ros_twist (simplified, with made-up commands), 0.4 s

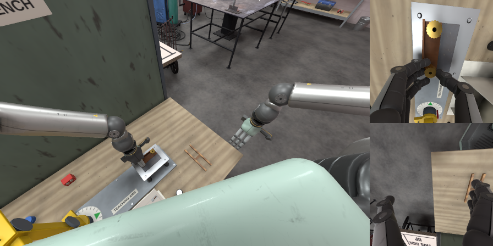R 375 -422 215, 15 -8 -99, -48 87 -14, 126, tips 0 -86 138, 23 85 140, 0 85 140, -23 84 140. L 410 139 140, 0 0 -100, -88 -47 0, 19, tips 0 17 145, 23 -11 145, 0 -19 147, -23 -9 145. Base. Camera 123 -22 837, 54 -16 -83, -28 -96 0

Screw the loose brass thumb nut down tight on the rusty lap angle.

right_twist: {linear: {x: 0.000, y: 0.000, z: 0.000}, angular: {x: 0.00, y: 0.00, z: 0.00}}
right_gripper: {position: 0.126}
right_thumb: {thumb_x: 0.000, thumb_y: 0.000, thumb_z: 0.000}
right_index: {index_x: 0.000, index_y: 0.000, index_z: 0.000}
right_middle: {middle_x: 0.000, middle_y: 0.000, middle_z: 0.000}
right_ring: {ring_x: 0.000, ring_y: 0.000, ring_z: 0.000}
left_twist: {linear: {x: 0.003, y: 0.001, z: 0.003}, angular: {x: 0.00, y: 0.00, z: 0.00}}
left_gripper: {position: 0.019}
left_thumb: {thumb_x: 0.000, thumb_y: 0.020, thumb_z: 0.006}
left_index: {index_x: 0.000, index_y: -0.003, index_z: 0.000}
left_middle: {middle_x: 0.000, middle_y: -0.030, middle_z: 0.010}
left_ring: {ring_x: 0.000, ring_y: 0.000, ring_z: 0.000}
cmd_vel: {linear: {x: 0.000, y: 0.000}, angular: {z: 0.000}}
